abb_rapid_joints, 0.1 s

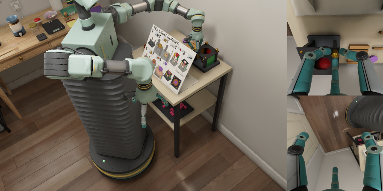R joints -17 137 15 116 -72 78 98, 389 -346 392, 0 0 -100, 0 100 0, 142, tips 0 -82 147, 71 41 147, -71 41 147. L joints 76 54 -86 78 -126 97 162, 537 412 131, 0 0 -100, -98 22 0, 25, tips 0 21 146, 17 -10 147, -18 -10 146. Torso joints 448. Base. Camera 599 -975 1235, -22 63 -75, 97 22 -10
T_ROB_R: MoveAbsJ [-16.9,137.2,14.7,115.7,-72.2,77.6,98.5], vmax, fine, tool0;
T_ROB_R: g_MoveTo 142.1;
T_ROB_R: Set_thumb [0.0,-81.8,146.7];
T_ROB_R: Set_index [70.7,40.8,146.7];
T_ROB_R: Set_middle [-70.7,40.9,146.7];
T_ROB_L: MoveAbsJ [75.9,54.2,-86.1,78.0,-126.3,97.2,161.8], vmax, fine, tool0;
T_ROB_L: g_MoveTo 24.9;
T_ROB_L: Set_thumb [0.0,21.0,146.3];
T_ROB_L: Set_index [17.5,-10.1,146.5];
T_ROB_L: Set_middle [-17.5,-9.9,146.2];
Set_torso [447.9];
Set_base [0.0,0.0,0.0];

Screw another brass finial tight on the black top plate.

T_ROB_R: MoveAbsJ [-16.9,137.2,14.7,115.7,-72.3,77.6,98.6], vmax, fine, tool0;
T_ROB_L: MoveAbsJ [75.7,54.2,-85.8,77.9,-126.3,97.3,164.6], vmax, fine, tool0;
T_ROB_L: g_MoveTo 25.1;
T_ROB_L: Set_thumb [0.0,21.1,146.3];
T_ROB_L: Set_index [17.2,-9.9,146.5];
T_ROB_L: Set_middle [-17.7,-9.9,146.2];
